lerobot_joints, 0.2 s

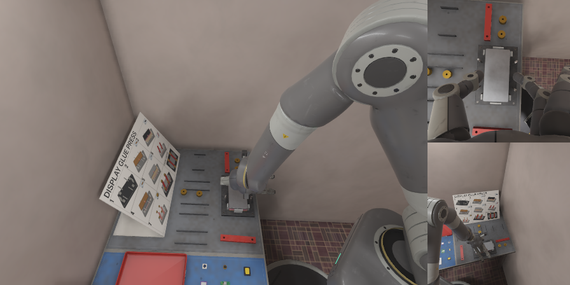R joints -22 36 -11 132 90 -23 71, 525 -20 104, 33 -36 -87, -73 -68 0, 62, tips 0 -44 176, 30 125 157, 0 42 178, -30 125 156. Torso joints 843. Base. Camera 274 421 810, 49 -53 -70, -72 -70 3
{"j1.pos": -22.3, "j2.pos": 35.9, "j3.pos": -10.8, "j4.pos": 131.9, "j5.pos": 90.1, "j6.pos": -22.7, "j7.pos": 70.6, "grip.pos": 41, "thumb_x.pos": 0.0, "thumb_y.pos": -43.9, "thumb_z.pos": 175.6, "index_x.pos": 30.3, "index_y.pos": 124.7, "index_z.pos": 157.0, "middle_x.pos": 0.0, "middle_y.pos": 41.7, "middle_z.pos": 178.0, "ring_x.pos": -30.3, "ring_y.pos": 125.3, "ring_z.pos": 156.4, "t1.pos": 843.1, "forward.pos": 0.0, "left.pos": 0.0, "turn_left.pos": 0.0}

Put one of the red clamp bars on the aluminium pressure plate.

{"j1.pos": -22.5, "j2.pos": 35.3, "j3.pos": -10.9, "j4.pos": 131.8, "j5.pos": 92.7, "j6.pos": -22.7, "j7.pos": 68.0, "grip.pos": 41, "thumb_x.pos": 0.0, "thumb_y.pos": -44.8, "thumb_z.pos": 175.7, "index_x.pos": 30.3, "index_y.pos": 124.7, "index_z.pos": 157.2, "middle_x.pos": 0.0, "middle_y.pos": 41.6, "middle_z.pos": 178.0, "ring_x.pos": -30.3, "ring_y.pos": 125.2, "ring_z.pos": 156.5, "t1.pos": 843.0, "forward.pos": -0.1, "left.pos": 0.0, "turn_left.pos": 0.0}
